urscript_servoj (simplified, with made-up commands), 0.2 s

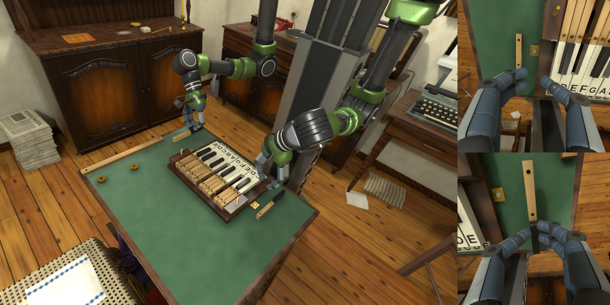R joints 16 -14 116 41 -107 84, 374 -230 839, 6 0 -100, -1 -100 0, 6, tips 0 -11 144, 12 13 146, -12 13 146. L joints -1 -10 119 39 -101 100, 401 150 872, 6 3 -100, 0 -100 -3, 19, tips 0 19 145, 12 -18 147, -12 -18 147. Torso joints 657. Base. Camera 869 364 1397, -58 -47 -66, -70 71 11
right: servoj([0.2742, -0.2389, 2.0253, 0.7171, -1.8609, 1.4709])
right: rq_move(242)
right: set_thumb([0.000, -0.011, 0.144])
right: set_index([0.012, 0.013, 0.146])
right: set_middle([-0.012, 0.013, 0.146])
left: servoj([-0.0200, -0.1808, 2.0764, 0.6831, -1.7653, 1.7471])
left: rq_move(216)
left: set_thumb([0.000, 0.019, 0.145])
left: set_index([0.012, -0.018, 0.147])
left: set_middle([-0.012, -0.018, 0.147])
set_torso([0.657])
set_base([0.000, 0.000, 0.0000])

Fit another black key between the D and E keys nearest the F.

right: servoj([0.0983, -0.2112, 2.1208, 0.7167, -1.8458, 1.6863])
right: rq_move(255)
right: set_thumb([0.000, 0.017, 0.128])
right: set_index([0.012, -0.010, 0.135])
right: set_middle([-0.012, -0.012, 0.134])
left: servoj([0.1196, -0.2139, 2.0605, 0.7260, -1.8522, 1.6541])
left: rq_move(215)
left: set_thumb([0.000, 0.019, 0.146])
left: set_index([0.012, -0.017, 0.147])
set_base([0.000, 0.000, -0.0003])
